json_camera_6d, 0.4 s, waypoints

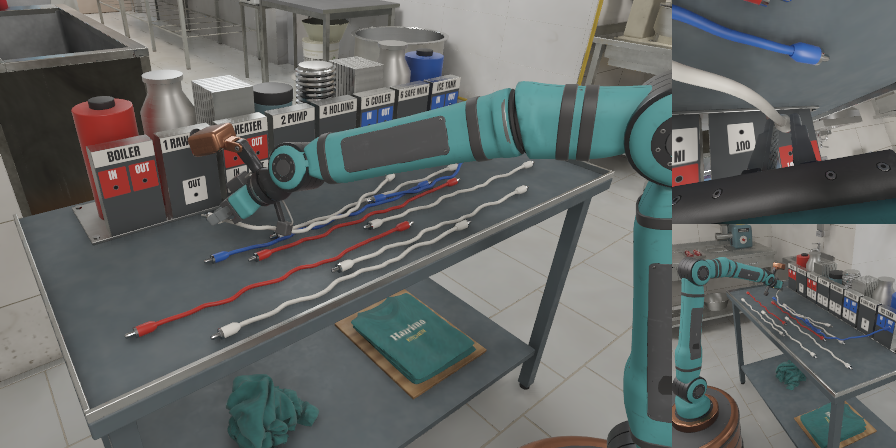R -234 -16 982, -76 38 53, -34 47 -81, 16. Camera 568, 2 -86 -51
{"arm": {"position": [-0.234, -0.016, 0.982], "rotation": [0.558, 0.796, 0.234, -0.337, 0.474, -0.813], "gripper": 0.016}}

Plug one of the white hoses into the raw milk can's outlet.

{"arm": {"position": [-0.259, -0.040, 1.035], "rotation": [0.393, 0.919, 0.035, -0.733, 0.336, -0.591], "gripper": 0.000}}
